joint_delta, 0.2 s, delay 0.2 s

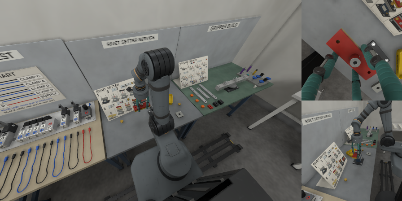R joints 3 -7 6 131 -13 49 80, 468 10 208, 1 0 -100, 100 2 1, 60. Torso joints 792. Camera 12 138 823, 60 -26 -75, -40 -92 0

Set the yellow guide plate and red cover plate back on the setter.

R609520487424466607343490
